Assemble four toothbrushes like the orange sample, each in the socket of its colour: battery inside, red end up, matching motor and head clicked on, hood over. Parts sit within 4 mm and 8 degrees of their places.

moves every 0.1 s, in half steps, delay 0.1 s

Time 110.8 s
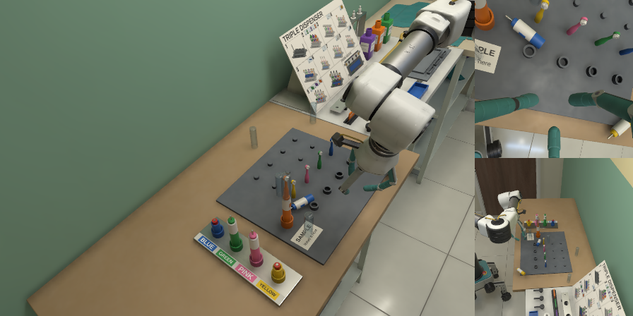C542 R556657397493592538581483556042t500472699i523513699m477514699e617573436

R619546600524496500500
R615546600524496500500
R603542595522496500500e695562457
R592536586520496500500e676550445
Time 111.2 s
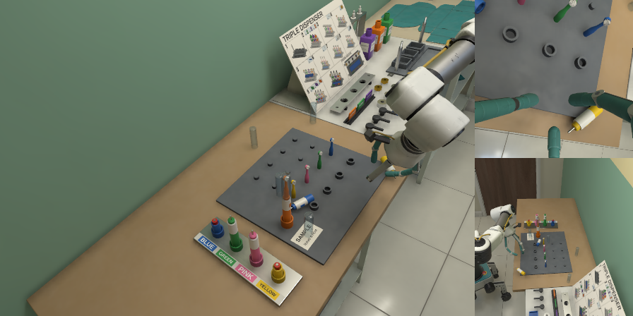C542 R575665415491587549579477556042t500472699i523513699m477514699e647584436

R571528570516498500500e644542446
R553520552512498499500e607528453
R531512531e565514468
R515504514506500501500
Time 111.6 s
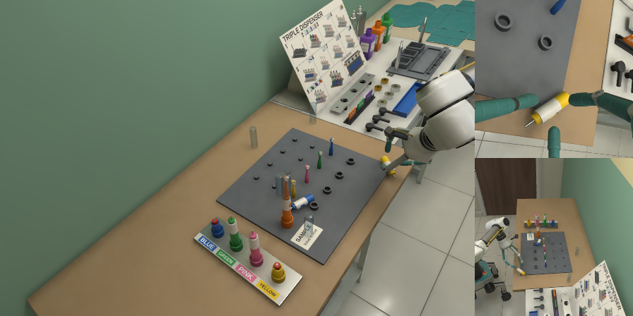C542 R588670429490582557578471555042t500472699i523513699m477514699e671591429

hold
hold
R500498498500500500500
hold
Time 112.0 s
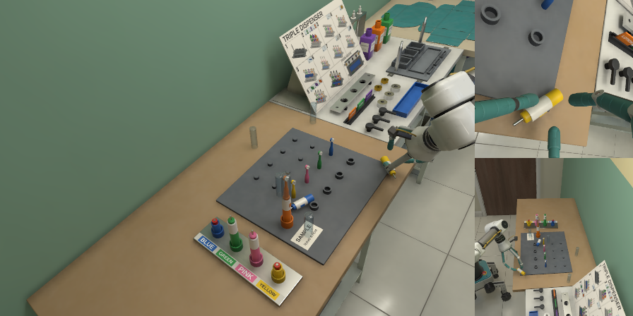C542 R590671431490580559578470554042t500472699i523513699m477514699e675591427

hold
hold
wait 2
R498498496
hold
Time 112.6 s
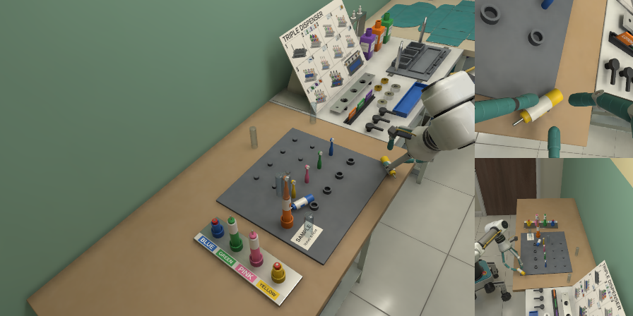C542 R590671431490580559578470555042t500472699i523513699m477514699e675591427

hold
R498498498
hold
hold
R501518494504502500500
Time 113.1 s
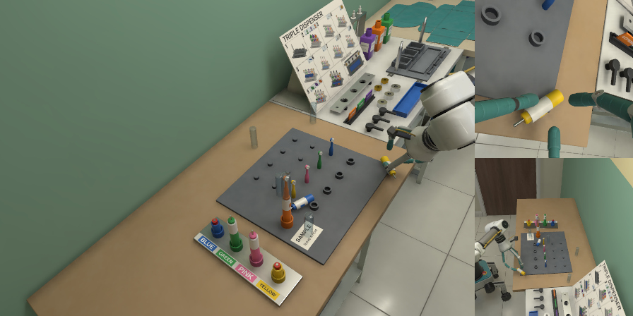C542 R590671431490580559578470555042t500472699i523513699m477514699e674591427

R501538492506504503500
R501552492506504501500e451482523
R498550496e452478521
R498534496e468480517
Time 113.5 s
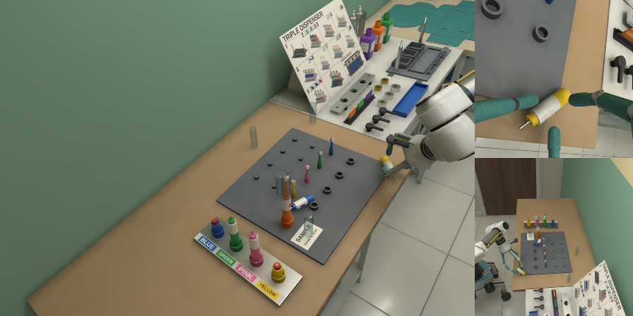C542 R590677431490579561579469552042t500472699i523513699m477514699e669590430

hold
hold
R502502498500500500500
Rt500498501
